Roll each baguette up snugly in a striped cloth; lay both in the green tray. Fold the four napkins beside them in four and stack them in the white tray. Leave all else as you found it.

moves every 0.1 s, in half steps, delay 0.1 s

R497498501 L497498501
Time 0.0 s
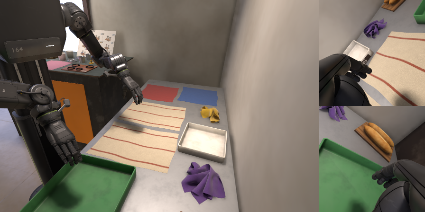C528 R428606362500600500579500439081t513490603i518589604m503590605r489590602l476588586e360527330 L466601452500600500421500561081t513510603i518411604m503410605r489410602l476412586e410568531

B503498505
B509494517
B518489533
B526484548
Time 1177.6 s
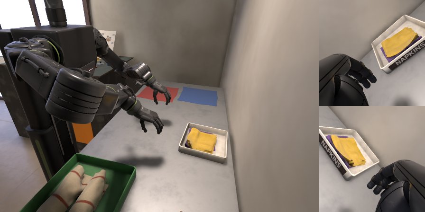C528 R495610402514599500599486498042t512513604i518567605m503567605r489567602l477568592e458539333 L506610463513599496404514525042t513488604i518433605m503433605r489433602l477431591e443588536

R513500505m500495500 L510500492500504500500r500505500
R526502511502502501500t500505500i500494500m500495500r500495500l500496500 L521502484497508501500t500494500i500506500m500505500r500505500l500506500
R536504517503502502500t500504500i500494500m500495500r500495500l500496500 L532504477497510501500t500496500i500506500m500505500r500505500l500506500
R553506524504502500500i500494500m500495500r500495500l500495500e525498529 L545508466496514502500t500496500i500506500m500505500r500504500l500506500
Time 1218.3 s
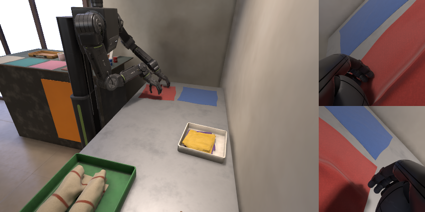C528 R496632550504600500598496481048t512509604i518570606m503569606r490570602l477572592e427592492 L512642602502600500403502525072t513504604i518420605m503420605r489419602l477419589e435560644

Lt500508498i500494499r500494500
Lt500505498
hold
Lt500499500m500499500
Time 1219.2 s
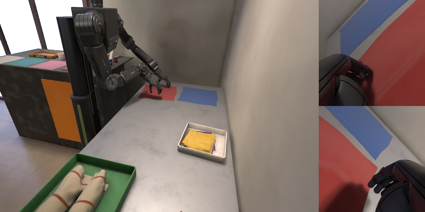C528 R496632550504600500598496481048t512509604i518570606m503569606r490570602l477572592e427592492 L512642602503600499403503525081t513511603i518412604m503411605r489411603l477413586e435561644

hold
hold
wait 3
R498504499500498500500 L497492498t500498500
R500508500e510500494 L497486498
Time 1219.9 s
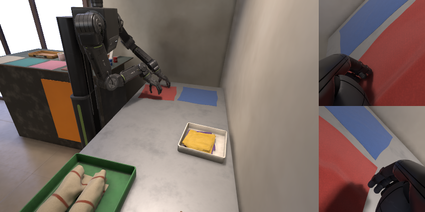C528 R496632550504600500598496481048t512509604i518570606m503569606r490570602l477572592e427592492 L512642602502600499403502525081t513510603i518412604m503411605r489411603l477413586e435561644

R499512502498496499500e518500490 L497480498t500499500
R499512502e519500488 L497480498t500501500
R498508499 L497486498t500502500
hold
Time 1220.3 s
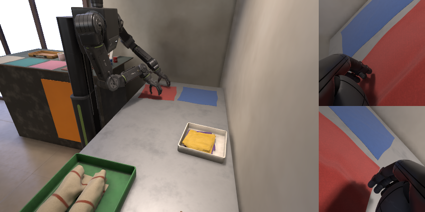C528 R497635550504600499598495483048t513509604i518570606m503569606r490570602l477572592e430592490 L512639602503600499403503525081t513509604i518412604m503411605r489411603l477413586e435559645

hold
R498500499
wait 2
R498500499t500495500i500505499m500506499r500506500l500502500 L494496499t500495501i500505501m500505500r500504500l500504502
R498504499t500489500i500511499m500512499r500511500l500510498e513498494 L490496501501496498500
R500508500t500488500i500511500m500512500r500511500l500511497e519498491 L481494505501492498500t500495501i500504501m500505500r500504500
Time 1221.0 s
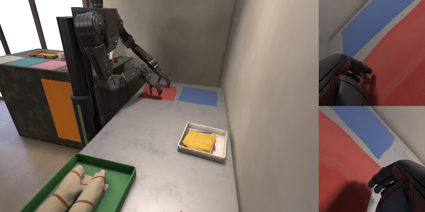C528 R497635550504600499598496483051t512508604i518571606m503571605r490571602l477572592e430592490 L512639602503600499403503525081t513509604i518413605m503412605r489412603l477414587e434559645

R500512500500498500500r500507500e522496490 L475494506498488499500t500495501i500502500m500501500r500503500
R501514503e520496493 L473496507498488499500t500488501i500506501m500502500
R501518503502498501500e520496493 L473500507500488500500t500498500i500499500m500501500
R499520502e519496495 L478506506t500504499i500498499l500501501
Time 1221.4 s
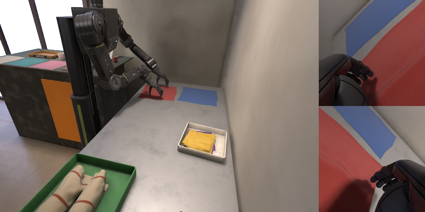C528 R497637551504600499599496484074t512496604i518582606m503582605r490582602l477583588e433592489 L509638604503600499402503520070t513500605i518419606m503417605r489417603l477417588e431558646

R500520500e517496494 L485512503500494500500i500498499
R498520499e517496494 L491516499l500500501
R498520499e517498494 L496518500
R498516499e517496494 L498514499
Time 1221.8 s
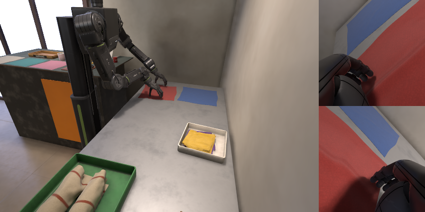C528 R497641551504600499599496484074t512496604i518582606m503582605r490582602l477583588e436591488 L506640604503600499401503516073t513503605i518418605m503417605r489417603l477417589e428559646

R499510497e516496496 L498510499
R498508496e511496497
Rt501501501
hold
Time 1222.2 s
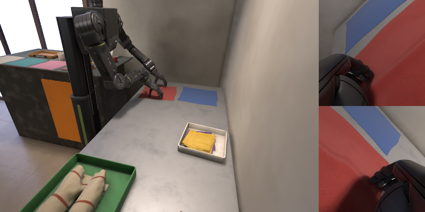C528 R497642551504600500599496484075t512495604i518582606m503582605r490582602l477583588e439590487 L506642604503600499401503516074t512504604i518418605m503417605r489417603l477418589e428560645

hold
R497508498 L498502499501500498500
Rt501502500
hold
